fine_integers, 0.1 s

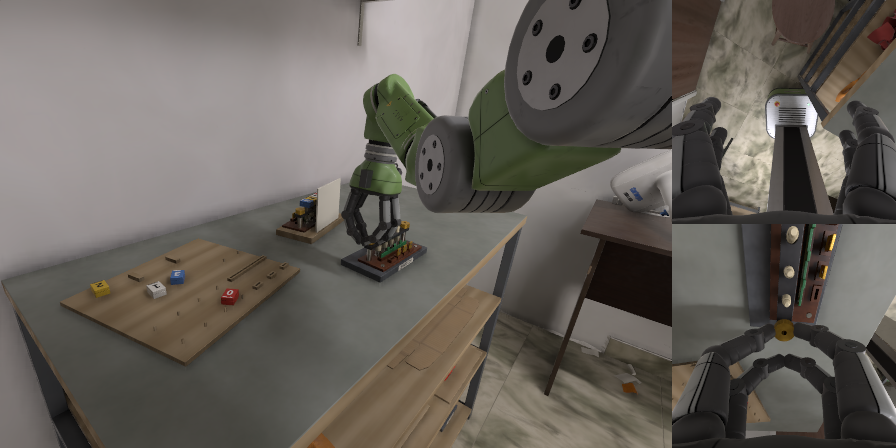R 217 -534 77, 6 12 -99, -90 43 -1, 15, tips 18 -15 146, 18 16 146, -18 6 143, -18 -6 143. L 452 79 190, 0 0 -100, 0 -100 0, 126, tips 18 74 147, 18 -74 147, -18 -74 147, -18 74 147. Base. Camera 190 102 357, 13 -92 -37, -99 -16 6
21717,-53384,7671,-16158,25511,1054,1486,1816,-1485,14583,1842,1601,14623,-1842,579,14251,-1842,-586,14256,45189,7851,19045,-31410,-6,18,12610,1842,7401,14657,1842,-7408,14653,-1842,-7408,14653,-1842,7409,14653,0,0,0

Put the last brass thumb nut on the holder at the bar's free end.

22454,-53979,7681,-8841,28746,556,42,1839,-358,14116,1842,-268,13898,-1842,-283,13853,-1842,263,13829,45212,7844,19028,-31418,-7,8,12610,1842,7401,14657,1842,-7408,14653,-1842,-7408,14653,-1842,7408,14653,11,4,1
